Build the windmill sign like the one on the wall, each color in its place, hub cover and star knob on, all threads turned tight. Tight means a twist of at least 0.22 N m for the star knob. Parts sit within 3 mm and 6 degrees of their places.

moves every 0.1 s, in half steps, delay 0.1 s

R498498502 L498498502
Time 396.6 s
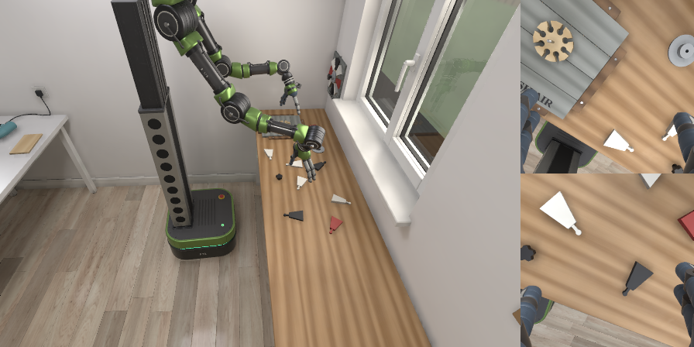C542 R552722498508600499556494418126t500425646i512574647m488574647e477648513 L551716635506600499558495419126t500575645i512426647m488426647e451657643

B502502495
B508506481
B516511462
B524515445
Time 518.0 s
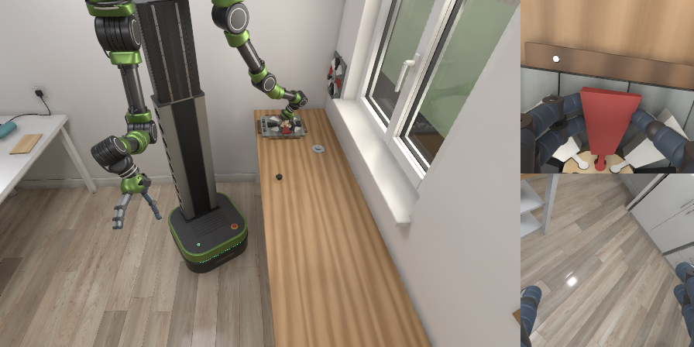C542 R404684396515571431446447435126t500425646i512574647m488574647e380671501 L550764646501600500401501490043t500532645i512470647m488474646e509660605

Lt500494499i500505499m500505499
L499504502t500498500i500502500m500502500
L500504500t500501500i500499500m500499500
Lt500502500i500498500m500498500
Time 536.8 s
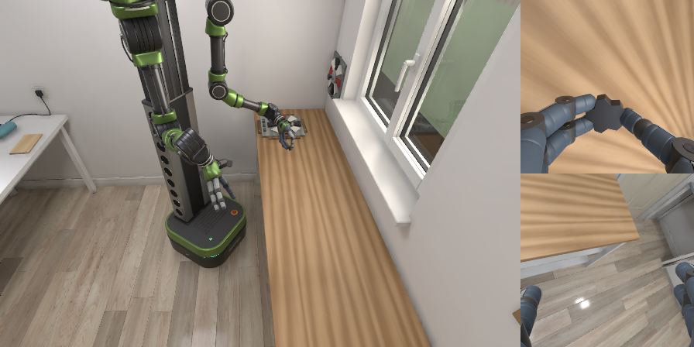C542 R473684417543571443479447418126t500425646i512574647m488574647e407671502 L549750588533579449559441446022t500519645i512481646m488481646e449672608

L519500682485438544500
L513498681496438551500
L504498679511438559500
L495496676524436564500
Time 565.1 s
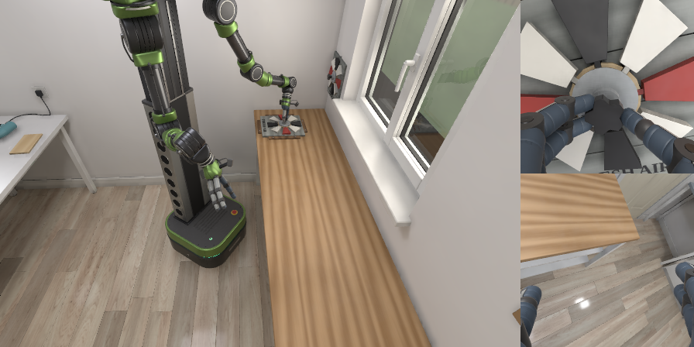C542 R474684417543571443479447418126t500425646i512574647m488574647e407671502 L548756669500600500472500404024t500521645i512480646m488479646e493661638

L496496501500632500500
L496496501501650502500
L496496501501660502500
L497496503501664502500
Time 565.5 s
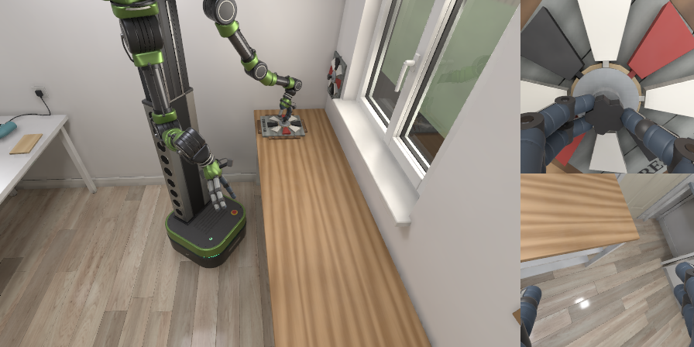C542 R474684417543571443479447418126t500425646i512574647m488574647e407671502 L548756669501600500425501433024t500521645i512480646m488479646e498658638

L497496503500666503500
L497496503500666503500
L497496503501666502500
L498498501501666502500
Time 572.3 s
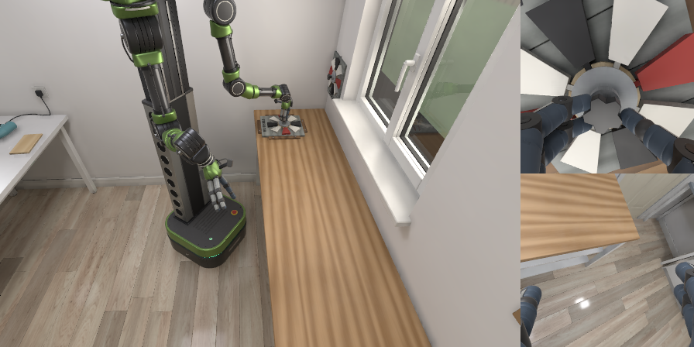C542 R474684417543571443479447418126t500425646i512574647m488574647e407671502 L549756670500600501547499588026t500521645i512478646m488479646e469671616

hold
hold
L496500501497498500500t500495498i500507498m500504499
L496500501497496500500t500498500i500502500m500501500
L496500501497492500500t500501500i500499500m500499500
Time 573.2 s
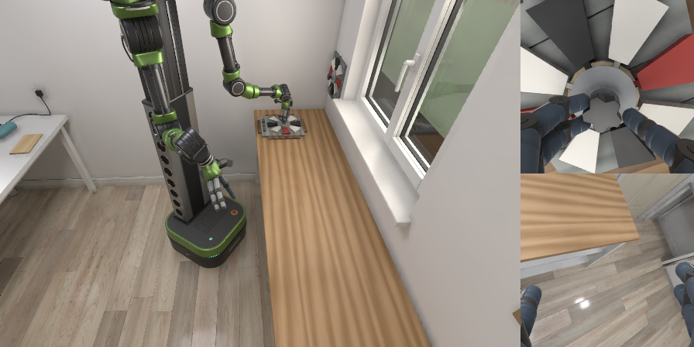C542 R474684417543571443479447418126t500425646i512574647m488574647e407671502 L549756670500600501544499590031t500524645i512474647m488477646e469671616

L495474497502498499500t500511501m500485500
L491472487512502495500m500489500
L486474475525504492500t500504500m500497500
L478484453539508487500m500501500
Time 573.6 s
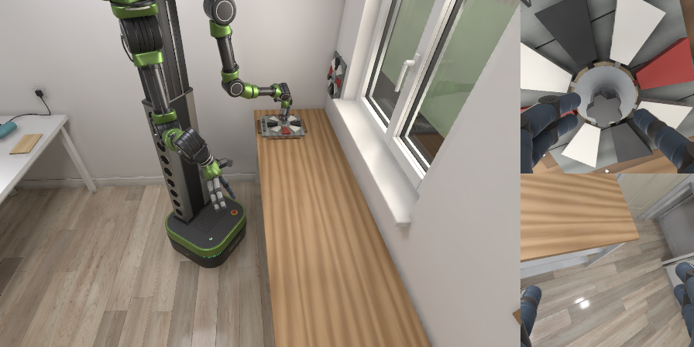C542 R474684417543571443479447418126t500425646i512574647m488574647e407671502 L548753669501600504544496590054t500535646i512466647m488463647e468672615

L470490434552512484500
L461492415562514483500
L458490405567518482500m500501500
L455480399564520485500
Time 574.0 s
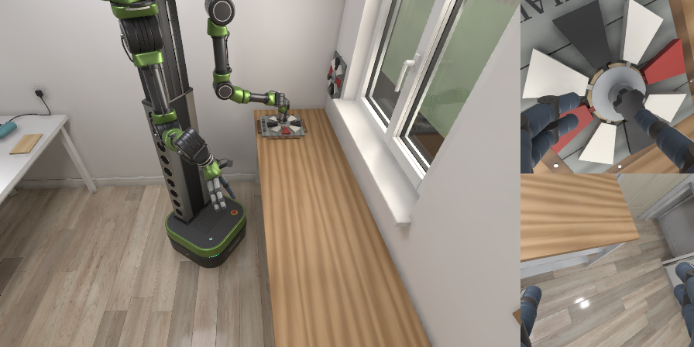C542 R473684417543571443479447418126t500425646i512574647m488574647e407671502 L544751660509595530547470583054t500536645i512465647m488464647e455672609

L453474393556522489500
L452464389540522495500
L449460386521522497500
L445456387499526493500
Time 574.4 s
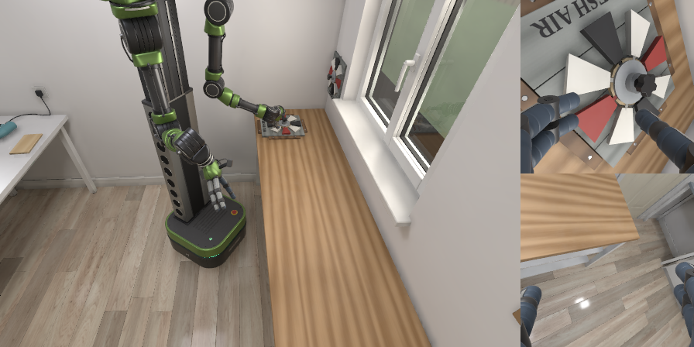C542 R473684417543571443479447418126t500425646i512574647m488574647e407671502 L538747646517583553553447566054t500536645i512465647m488465647e443671611

L439454386480530483500
L436454389460540466500
L437458393446546449500
L442464405438548440500
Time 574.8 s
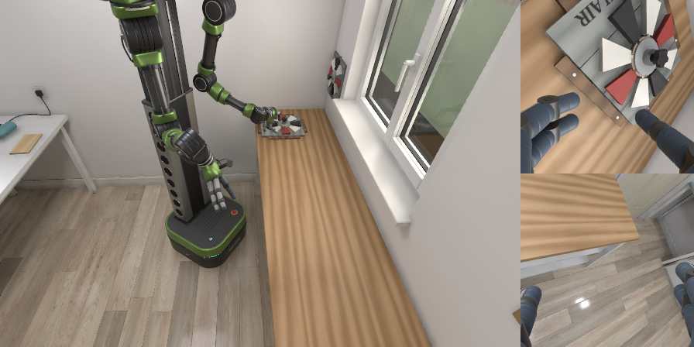C542 R474684417543571443479447418126t500425646i512574647m488574647e407671502 L529740626536583542558445560054t500536645i512465647m488465647e430667621

L451472418439544439500
L463482442451534450500
L476490463466522466500
L487496479480512480500
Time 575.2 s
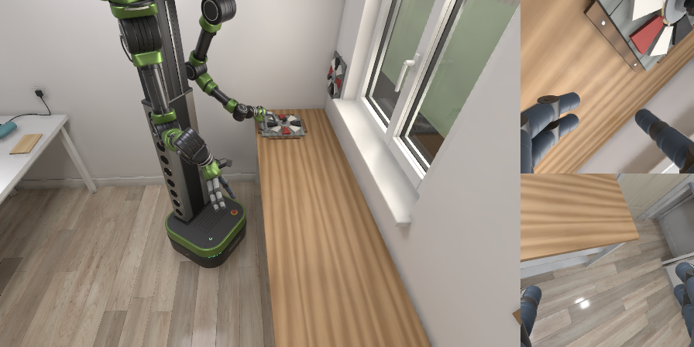C542 R473684417543570443479447418126t500425646i512574647m488574647e407671502 L523735613566574508554445563054t500536645i512465647m488465647e416658636

hold
L497500497
hold
hold
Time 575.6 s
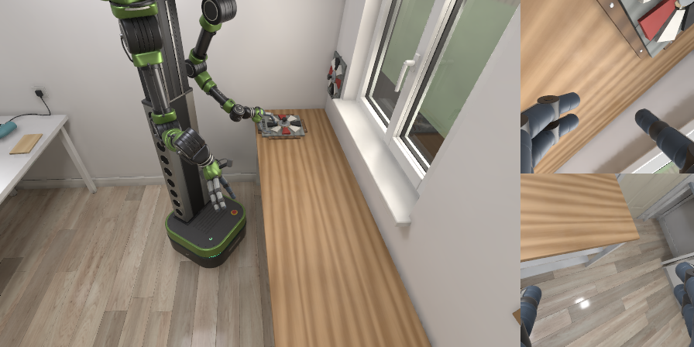C542 R473684417543571443479447418126t500425646i512574647m488574647e407671502 L522735611571571501553446565054t500536645i512465647m488465647e415657640

hold
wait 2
L501502504
hold
hold
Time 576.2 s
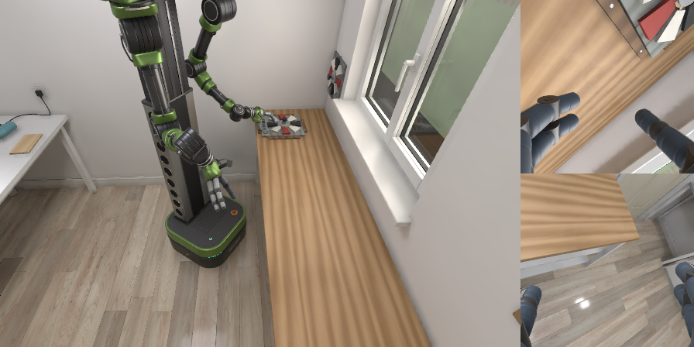C542 R473684417543571443479447418126t500425646i512574647m488574647e407671502 L522735611571571501553446565054t500536645i512465647m488465647e414656639

hold
hold
hold
hold
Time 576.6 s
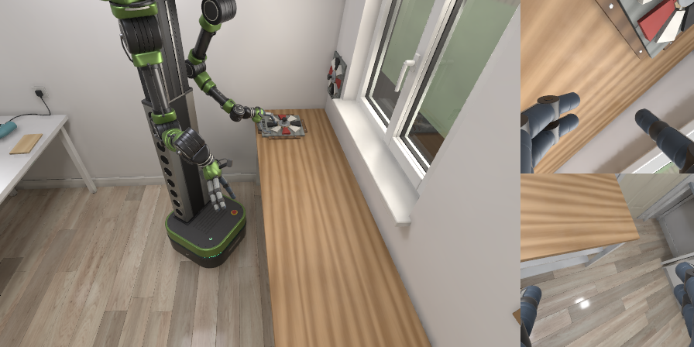C542 R473684417543571443479447418126t500425646i512574647m488574647e407671502 L522735611571571501553446565054t500536645i512465647m488465647e414657638

hold
hold
hold
hold
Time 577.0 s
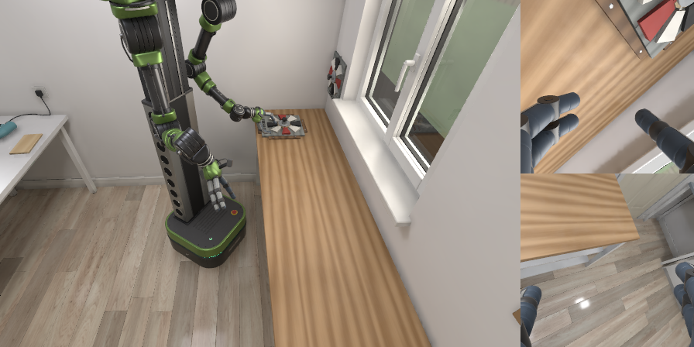C542 R473684417543571443479447418126t500425646i512574647m488574647e407671502 L522735611571571501553446565054t500536645i512465647m488465647e414657638

done
